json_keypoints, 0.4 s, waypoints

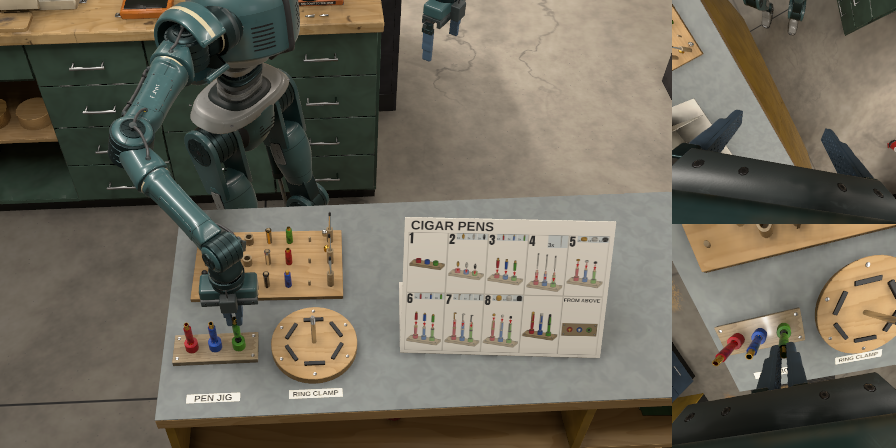R 449 -585 112, 0 -1 -100, 79 62 0, 9. L 479 149 375, 0 0 -100, 0 100 0, 110. Base. Camera 1190 -1234 1441, -40 54 -74, 81 58 -1
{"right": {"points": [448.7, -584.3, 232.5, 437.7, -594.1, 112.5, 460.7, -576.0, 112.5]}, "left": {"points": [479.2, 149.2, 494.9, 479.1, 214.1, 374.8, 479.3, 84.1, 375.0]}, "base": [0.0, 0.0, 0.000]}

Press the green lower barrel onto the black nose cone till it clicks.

{"right": {"points": [448.8, -584.4, 222.5, 441.5, -591.3, 102.5, 457.4, -578.8, 102.6]}, "base": [-0.1, 0.0, 0.000]}
